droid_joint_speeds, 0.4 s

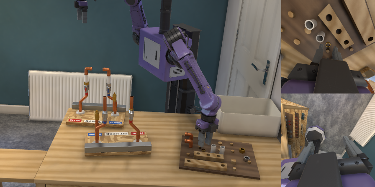R joints 163 -16 -48 88 60 -112 -7, 421 -410 422, 0 0 -100, 0 -100 0, 94. L joints 135 29 -68 105 63 -52 -1, 196 652 56, 0 0 -100, 100 5 0, 32. Torso joints 691. Base. Camera 1100 1671 878, -44 -80 -41, -89 46 4

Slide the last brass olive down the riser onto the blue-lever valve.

[0.00, 0.00, 0.00, 0.00, 0.00, 0.00, -0.01, 0.00, -0.06, 0.11, 0.11, -0.03, 0.00, 0.14, -0.07, 0.66, 0.000, 0.000, 0.000, 0.000]
